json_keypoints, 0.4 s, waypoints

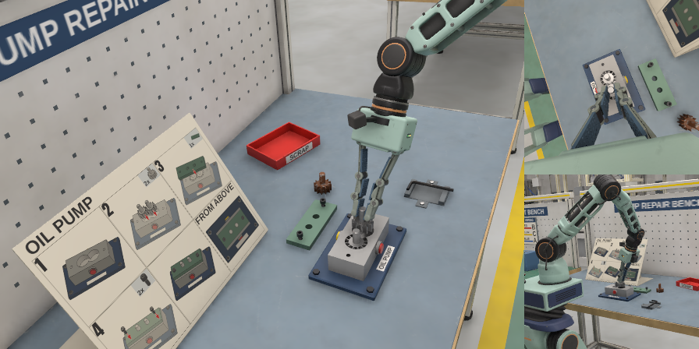R 442 -65 105, 7 43 -90, 99 -13 1, 13. Base. Camera 194 620 702, 47 -68 -57, -86 -50 -11
{"arm": {"points": [434.3, -116.9, 212.5, 425.8, -62.9, 104.4, 458.6, -67.1, 104.8]}, "base": [0.0, 0.0, 0.000]}

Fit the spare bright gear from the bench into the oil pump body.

{"arm": {"points": [434.6, -118.1, 207.0, 432.6, -64.8, 99.0, 452.7, -67.4, 99.3]}}
